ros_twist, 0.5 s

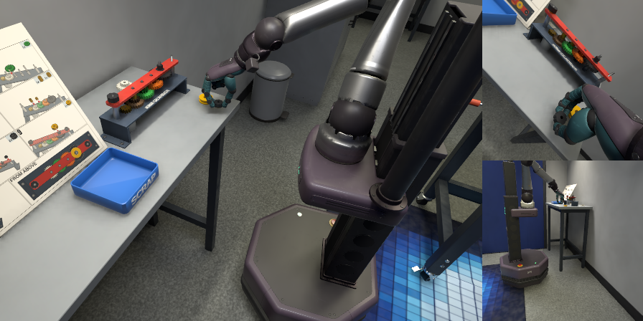R 434 -3 856, 0 0 -100, 99 11 0, 17, tips 15 30 124, 24 62 126, 6 61 125, -10 43 56, -22 42 51. Base. Camera 229 742 1357, 11 -72 -68, -96 -25 10

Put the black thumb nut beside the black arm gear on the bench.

twist: {linear: {x: 0.000, y: 0.000, z: -0.023}, angular: {x: 0.00, y: 0.00, z: 0.00}}
gripper: {position: 0.002}
thumb: {thumb_x: 0.000, thumb_y: 0.000, thumb_z: 0.000}
index: {index_x: 0.000, index_y: 0.000, index_z: 0.000}
middle: {middle_x: 0.000, middle_y: 0.000, middle_z: 0.000}
ring: {ring_x: 0.000, ring_y: 0.000, ring_z: 0.000}
little: {little_x: 0.000, little_y: 0.000, little_z: 0.000}
cmd_vel: {linear: {x: 0.000, y: 0.000}, angular: {z: 0.000}}
